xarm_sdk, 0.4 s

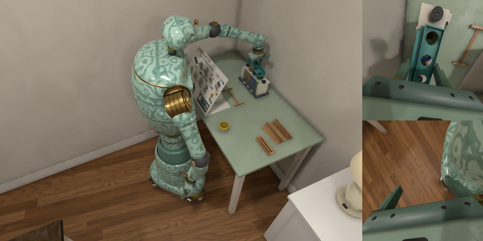R 22 -298 480, -41 -5 -91, 20 97 -15, 110. L 618 324 931, 9 3 -100, -96 -27 -9, 54. Base. Camera 70 -940 1956, -1 64 -77, 99 -9 -8
right.set_servo_cartesian([22.3, -298.2, 480.1, -170.9, -22.5, 165.0])
right.set_gripper_position(850)
left.set_servo_cartesian([617.8, 323.6, 930.9, -174.8, 0.1, -74.2])
left.set_gripper_position(418)
base.move(0.0, 0.0, 0.0)

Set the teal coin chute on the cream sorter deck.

right.set_servo_cartesian([22.2, -298.3, 480.1, -171.0, -22.5, 165.0])
left.set_servo_cartesian([621.6, 324.9, 926.3, -179.7, 0.0, -74.2])
left.set_gripper_position(351)
base.move(0.0, -0.1, 0.0)
